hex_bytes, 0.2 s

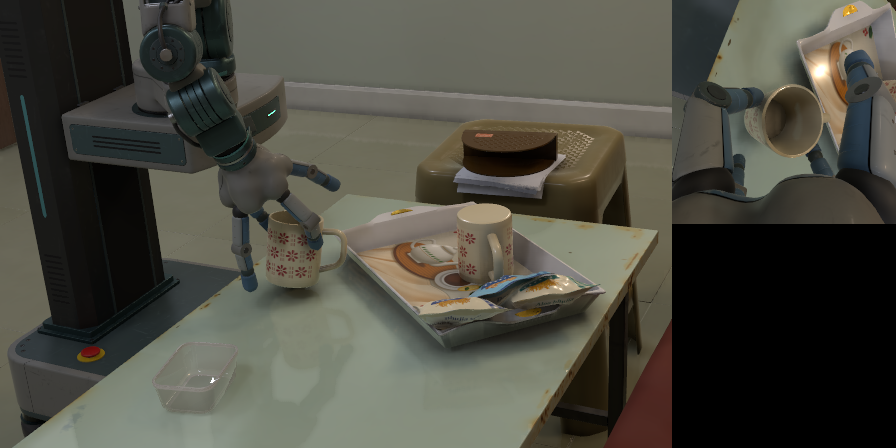R -114 621 1489, 35 87 34, 69 0 -72, 73, tips 0 -45 157, 98 0 156, 0 46 158, -98 0 156. Camera 714, -3 38 92, 100 8 0

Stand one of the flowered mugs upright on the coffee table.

7A67FC8418007E6800A458007FE80C800800800800800800800800800
